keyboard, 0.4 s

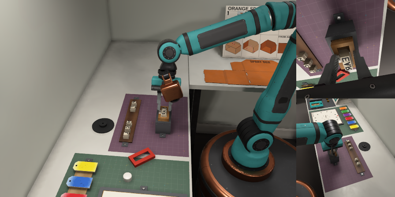R 58 645 835, -6 95 -29, 99 3 -11, 32. Camera 735, -1 58 81, 100 1 0

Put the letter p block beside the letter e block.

> a22 r25 w23
